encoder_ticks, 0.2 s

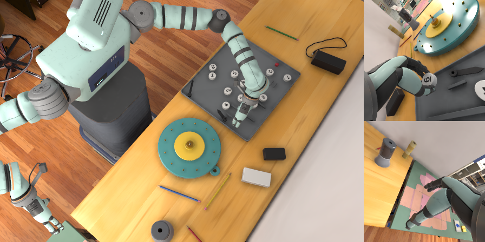R joints 126 141 -95 131 -121 88 -170, 361 -481 262, 1 0 -100, 94 -34 0, 81, tips 13 -10 103, 18 89 104, 3 90 105. L joints 81 61 -73 72 139 -65 -44, 614 222 55, 1 0 -100, -25 97 0, 27, tips 13 -19 104, 21 -58 105, 6 -58 105. Torso joints 157. Base. Camera 718 -310 1198, -23 31 -92, 79 61 1
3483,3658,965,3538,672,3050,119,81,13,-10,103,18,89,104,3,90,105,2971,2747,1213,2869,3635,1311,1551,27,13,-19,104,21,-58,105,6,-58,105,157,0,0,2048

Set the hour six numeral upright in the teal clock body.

3483,3658,965,3538,672,3050,119,81,13,-10,103,18,89,104,3,90,105,2986,2790,1186,3027,3551,1401,1662,12,15,-38,99,19,-47,102,5,-49,102,157,0,0,2048
